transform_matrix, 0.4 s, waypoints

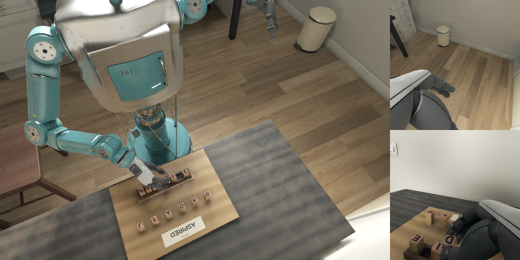R 482 -47 882, 13 64 -76, 98 1 18, 15, tips 16 33 124, 23 62 125, 6 62 125. L 276 447 1194, 64 17 -75, 64 -66 40, 96, tips 15 12 123, 21 -106 124, 4 -106 125. Base. Camera 780 -60 1675, -47 21 -86, 41 91 0
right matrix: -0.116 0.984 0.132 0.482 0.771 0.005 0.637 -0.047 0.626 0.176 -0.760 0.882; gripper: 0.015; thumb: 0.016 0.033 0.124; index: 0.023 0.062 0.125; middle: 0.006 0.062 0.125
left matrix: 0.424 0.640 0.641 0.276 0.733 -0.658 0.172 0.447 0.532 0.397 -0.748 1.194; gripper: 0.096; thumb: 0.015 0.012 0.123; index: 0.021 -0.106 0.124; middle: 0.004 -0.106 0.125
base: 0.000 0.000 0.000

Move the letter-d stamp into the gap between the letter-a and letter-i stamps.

right matrix: -0.115 0.984 0.133 0.482 0.771 0.004 0.636 -0.047 0.626 0.176 -0.760 0.874; gripper: 0.001; thumb: 0.017 0.051 0.118; index: 0.022 0.053 0.123; middle: 0.006 0.055 0.122
left matrix: 0.423 0.640 0.641 0.276 0.733 -0.658 0.173 0.447 0.532 0.397 -0.748 1.194
base: 0.000 -0.001 0.000
